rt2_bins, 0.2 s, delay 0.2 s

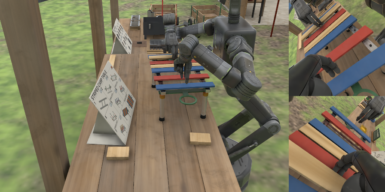R 339 -22 1033, -1 2 -100, -9 100 2, 40, tips 15 19 124, 23 74 125, 6 74 125, -10 43 56, -22 42 51. L 315 351 1067, 0 10 -99, -9 99 10, 58, tips 15 -10 124, 24 -83 125, 6 -84 125, -10 -40 66, -22 -39 60. Base. Camera 507 1628 1717, 1 -86 -51, -100 0 -1

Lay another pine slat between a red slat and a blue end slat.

0 128 128 128 128 128 128 189 128 128 128 128 128 128 128 128 128 128 128 128 128 128 128 128 128 128 128 128 128 99 128 128 128 128 128 128 128 128 128 128 128 128 128 128 128 128 128 128
